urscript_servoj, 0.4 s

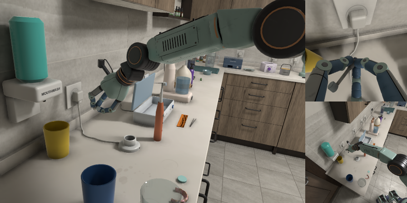R joints -26 52 53 8 26 104, 719 384 960, 55 39 -74, 18 -92 -35, 6, tips 0 -15 146, 3 2 145, -12 8 146. Torso joints 246. Camera 3 549 1240, 84 -44 -33, -44 -90 7
servoj([-0.4480, 0.9012, 0.9207, 0.1454, 0.4497, 1.8142])
rq_move(245)
set_thumb([0.000, -0.015, 0.146])
set_index([0.003, 0.002, 0.145])
set_middle([-0.012, 0.008, 0.146])
set_torso([0.246])

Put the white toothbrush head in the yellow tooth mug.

servoj([-0.4329, 0.8805, 0.9505, 0.6738, 0.5713, 1.6750])
rq_move(255)
set_thumb([0.000, -0.012, 0.145])
set_index([0.003, 0.002, 0.144])
set_middle([-0.009, 0.005, 0.145])
